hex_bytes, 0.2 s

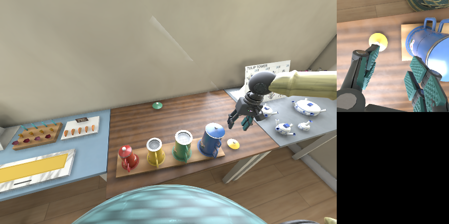R 338 482 394, -1 100 0, -99 -1 14, 56. Base. Camera 1489, 0 71 70, 100 0 0

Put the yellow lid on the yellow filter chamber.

78E6879B28018066C47F9800800800
